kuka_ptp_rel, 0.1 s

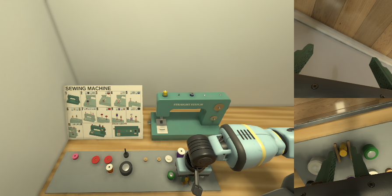R joints 81 58 -94 130 60 -79 89, 322 -236 825, 0 0 -100, 25 97 0, 30. L joints 3 8 0 33 2 -16 90, 46 355 372, 3 12 -99, -100 1 -3, 110. Torso joints 465. Base. Head -15 38. Camera 159 -23 1396, 76 -21 -61, -26 -96 0

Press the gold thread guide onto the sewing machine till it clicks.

R: PTP_REL {A1 -0.71, A2 -0.20, A3 -0.28, A4 -0.87, A5 -0.74, A6 0.72, A7 -0.31}
L: PTP_REL {A1 0.03, A2 0.00, A3 -0.01, A4 -0.07, A5 0.01, A6 0.03, A7 -0.01}
